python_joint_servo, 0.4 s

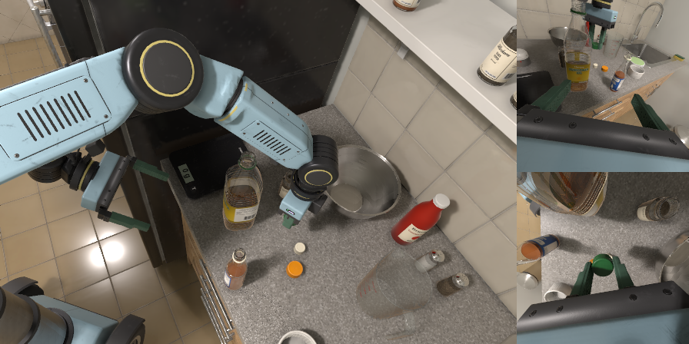R joints 97 28 131 63 60 55 27, 366 -652 146, 0 0 -100, 96 -27 -1, 35. L joints 64 -19 -113 73 -15 -17 -89, 282 -365 180, 12 -93 -34, -99 -12 0, 110. Torso joints 511. Camera -10 -595 817, 57 6 -82, 28 -95 12
right.servo_j([1.690, 0.487, 2.288, 1.103, 1.046, 0.966, 0.469])
right.gripper.move(0.035)
left.servo_j([1.121, -0.336, -1.976, 1.270, -0.266, -0.291, -1.556])
left.gripper.move(0.110)
torso.move(0.511)

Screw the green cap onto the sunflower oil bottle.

right.servo_j([1.673, 0.488, 2.290, 1.093, 1.059, 0.966, 0.468])
right.gripper.move(0.026)
left.servo_j([1.101, -0.335, -1.973, 1.255, -0.283, -0.282, -1.559])
torso.move(0.521)
